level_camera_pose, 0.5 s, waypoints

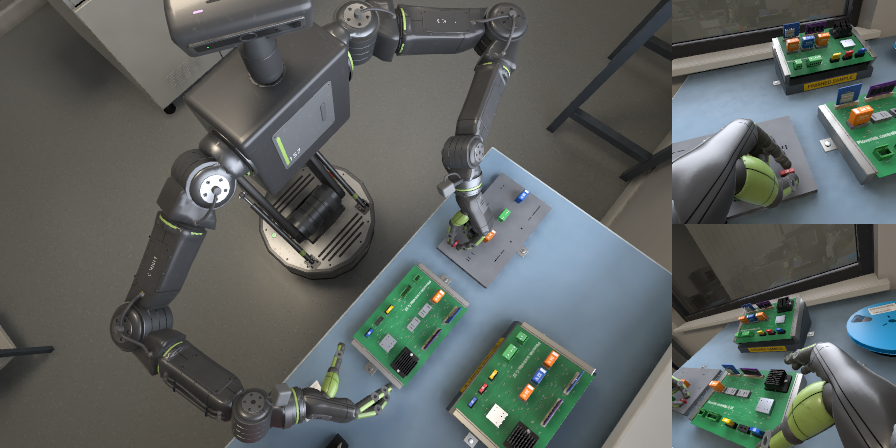R 11 738 -85, 55 53 65, 76 -1 -65, 96, tips 15 -12 123, 21 106 124, 4 106 125, -13 107 122, -28 104 102. L 237 814 184, -30 87 -40, -78 3 63, 1, tips 17 -36 124, 16 -58 125, 6 -45 63, -11 -43 56, -22 -42 51. Base. Camera 842, -6 96 28, 100 6 0
R503685229555553565576499435096t500500500i500500500m500500500r500500500l500500500 L559704296470587460422503563001t500500500i500500500m500500500r500500500l500500500 B500500500

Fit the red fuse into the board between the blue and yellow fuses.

L559704296470587460422502563007t497507501i500500501l501500500
